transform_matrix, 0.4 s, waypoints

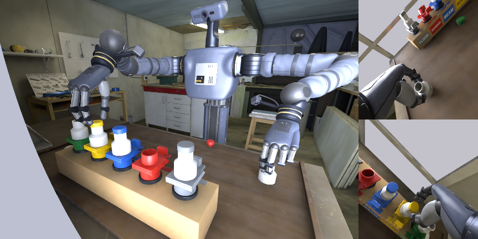R 731 -58 200, 2 -2 -100, 99 17 1, 36, tips 15 21 125, 24 72 126, 5 71 126, -10 41 57, -22 41 51. L 486 357 56, 0 0 -100, -98 18 0, 31, tips 15 -21 124, 24 -67 126, 6 -68 126, -10 -40 66, -21 -39 59. Base. Camera 972 344 321, -82 -49 -29, -51 86 0
right matrix: -0.166 0.986 0.015 0.731 0.986 0.166 -0.023 -0.058 -0.026 0.011 -1.000 0.200; gripper: 0.036; thumb: 0.015 0.021 0.125; index: 0.024 0.072 0.126; middle: 0.005 0.071 0.126; ring: -0.010 0.041 0.057; little: -0.022 0.041 0.051
left matrix: -0.184 -0.983 0.003 0.486 -0.983 0.184 0.001 0.357 -0.001 -0.003 -1.000 0.056; gripper: 0.031; thumb: 0.015 -0.021 0.124; index: 0.024 -0.067 0.126; middle: 0.006 -0.068 0.126; ring: -0.010 -0.040 0.066; little: -0.021 -0.039 0.059
base: 0.000 0.000 0.000

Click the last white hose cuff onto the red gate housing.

right matrix: -0.167 0.986 0.015 0.667 0.986 0.167 -0.019 -0.037 -0.021 0.011 -1.000 0.221; gripper: 0.054; thumb: 0.015 0.012 0.125; index: 0.024 0.082 0.126; middle: 0.006 0.081 0.126; ring: -0.010 0.040 0.065; little: -0.021 0.040 0.058
left matrix: -0.184 -0.983 0.004 0.486 -0.983 0.184 0.001 0.358 -0.001 -0.004 -1.000 0.055; gripper: 0.008; thumb: 0.015 -0.025 0.124; index: 0.024 -0.058 0.125; middle: 0.007 -0.058 0.125; ring: -0.010 -0.041 0.065
